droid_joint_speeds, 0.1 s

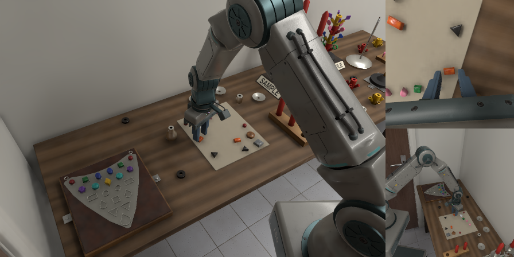R joints 50 48 -13 103 19 32 -32, 321 -443 35, 1 0 -100, 68 73 1, 30. Torso joints 517. Base. Camera 381 229 746, -4 -70 -71, -100 3 2

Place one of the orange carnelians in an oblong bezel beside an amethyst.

[0.02, 0.07, 0.03, -0.02, 0.01, -0.06, -0.03, 0.73, 0.000, 0.000, 0.000, 0.00]
